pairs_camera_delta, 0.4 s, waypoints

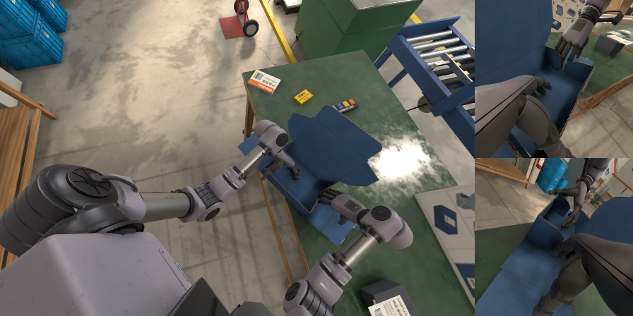R 367 208 726, 1 36 93, -61 -74 29, 96, tips 15 -12 123, 26 106 124, 5 105 125, -16 106 122, -40 102 103. L 173 87 753, -18 85 49, -97 -6 -24, 96, tips 17 23 117, 27 -119 116, 5 -118 119, -17 -114 117, -41 -108 99. Base. Camera 1597, 0 -36 -93

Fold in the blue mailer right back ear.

R: position x=-29 y=-40 z=+18 rotation rx=-0.4 ry=-0.9 rz=-0.7 thumb thumb_x=+0 thumb_y=+0 thumb_z=+0 index index_x=+0 index_y=+1 index_z=-1 middle middle_x=+0 middle_y=+1 middle_z=-1 ring ring_x=+0 ring_y=+0 ring_z=+0 little little_x=+0 little_y=+1 little_z=+0 | L: position x=-8 y=+6 z=+9 rotation rx=-1.5 ry=-3.0 rz=+1.1 grip=-1 thumb thumb_x=-2 thumb_y=+6 thumb_z=-3 index index_x=+0 index_y=+0 index_z=+0 middle middle_x=+0 middle_y=+0 middle_z=+0 ring ring_x=+0 ring_y=+0 ring_z=+1 little little_x=+0 little_y=+0 little_z=+0 | base forward=+0 left=+0 turn_left=+0.0
